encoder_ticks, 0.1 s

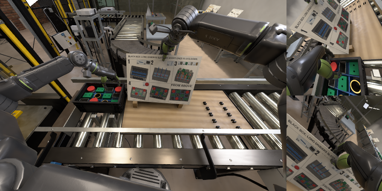R joints 112 14 -99 70 -99 63 -133, 634 -7 308, 9 3 -100, 97 23 10, 0, tips 16 41 123, 24 56 125, 8 52 125, -10 43 56, -22 42 51. L joints 82 66 -78 96 103 -61 -26, 507 279 165, 1 -1 -100, -61 79 -1, 40, tips 15 -9 125, 15 -84 126, 7 -43 74, -10 -40 66, -21 -39 60. Torso joints 462. Base. Head 10 47. Camera 103 15 558, 67 12 -73, 17 -98 0
3323,2212,927,2842,924,2767,539,0,16,41,123,24,56,125,8,52,125,-10,43,56,-22,42,51,2986,2796,1163,3144,3217,1357,1753,40,15,-9,125,15,-84,126,7,-43,74,-10,-40,66,-21,-39,60,462,0,0,2048,2162,2582

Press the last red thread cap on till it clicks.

3307,2195,924,2806,920,2751,522,0,16,64,113,21,44,119,4,36,116,-10,43,56,-22,42,50,2986,2796,1164,3144,3218,1357,1753,40,15,-9,125,15,-84,126,7,-44,74,-10,-40,66,-21,-39,60,462,0,0,2048,2162,2582
